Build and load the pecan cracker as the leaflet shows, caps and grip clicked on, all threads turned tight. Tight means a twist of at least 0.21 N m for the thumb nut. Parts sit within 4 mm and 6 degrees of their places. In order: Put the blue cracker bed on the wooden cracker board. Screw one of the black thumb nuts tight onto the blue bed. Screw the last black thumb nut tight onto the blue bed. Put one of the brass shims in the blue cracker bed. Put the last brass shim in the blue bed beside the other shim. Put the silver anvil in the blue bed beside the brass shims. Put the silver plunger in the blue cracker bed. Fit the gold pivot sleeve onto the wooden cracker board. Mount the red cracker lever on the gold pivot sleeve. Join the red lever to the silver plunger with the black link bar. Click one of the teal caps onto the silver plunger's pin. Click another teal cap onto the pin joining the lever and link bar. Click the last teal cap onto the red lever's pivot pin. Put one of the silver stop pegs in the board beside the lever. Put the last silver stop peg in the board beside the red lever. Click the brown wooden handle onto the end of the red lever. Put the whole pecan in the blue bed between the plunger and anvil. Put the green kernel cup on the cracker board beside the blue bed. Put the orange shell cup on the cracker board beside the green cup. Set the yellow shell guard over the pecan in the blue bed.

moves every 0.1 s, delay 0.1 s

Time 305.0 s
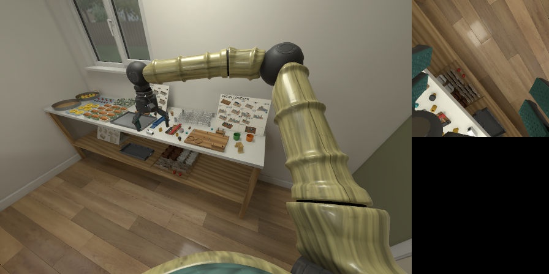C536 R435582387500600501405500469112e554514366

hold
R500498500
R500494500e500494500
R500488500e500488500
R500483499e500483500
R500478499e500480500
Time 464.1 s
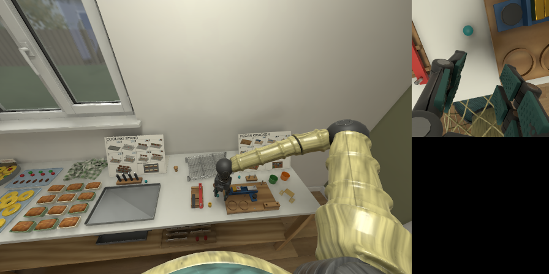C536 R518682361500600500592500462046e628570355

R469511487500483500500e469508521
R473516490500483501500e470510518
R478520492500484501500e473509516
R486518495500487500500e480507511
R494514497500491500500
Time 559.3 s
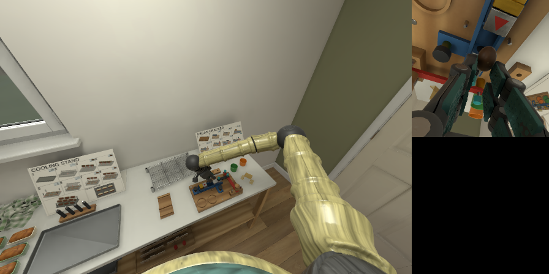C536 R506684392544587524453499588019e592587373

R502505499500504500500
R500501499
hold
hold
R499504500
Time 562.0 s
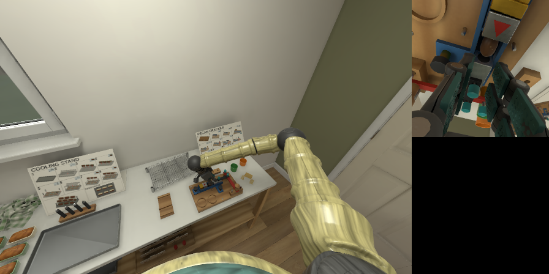C536 R507688393542589520459499591026e594590372

R504496502493500514500
R504497501493500516500e536502483
R504496501493500517500e536505481
R504497501493500516500
R504497502493500514500
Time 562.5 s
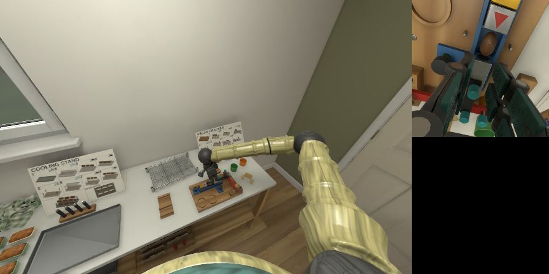C536 R509685394515599507459500591026e614590363

R503497502495500511500
R502497501497500508500
R501499500498500505500
R500500500
R499500500500500500500
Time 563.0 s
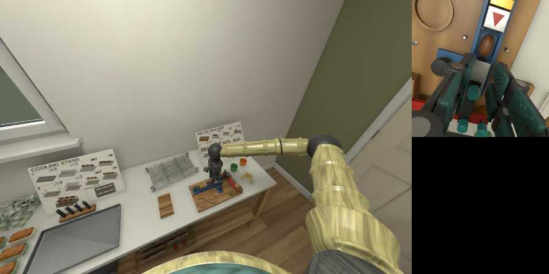C536 R510684394500600500459500591026e620590359

hold
R500498500500500500540
R505495504500501500540
R512492509500503500540
R522492518500506500540
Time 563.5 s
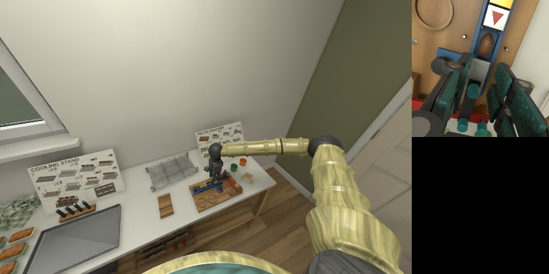C536 R511684395500600500459500591040e621590359

R531494526500508500500
R536498531500509500500e515499489
R538500532500509500500e516500488
R539501532500509500500e513499490
R539502531501509499500e510499492
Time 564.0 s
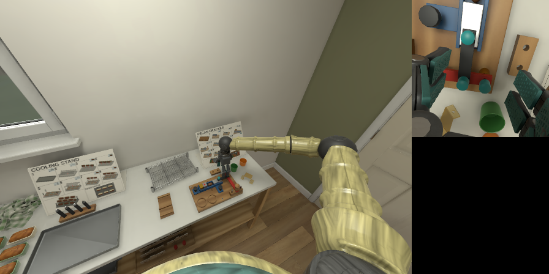C536 R528681409500600500473500596080e629588353

R538503531501509499500e510500492
R537505531500509500500
R535508529500509500500
R531511526501508499500
R521513517501506499500
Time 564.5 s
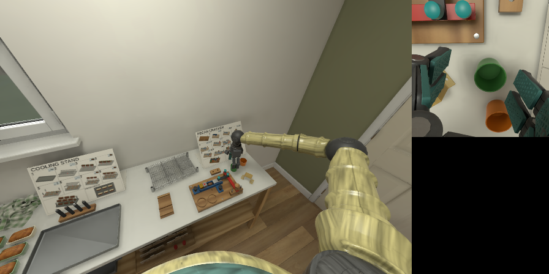C536 R550684428500600499491501600080e633587350

R510512509501503500500
R503507503501501500500
hold
hold
hold
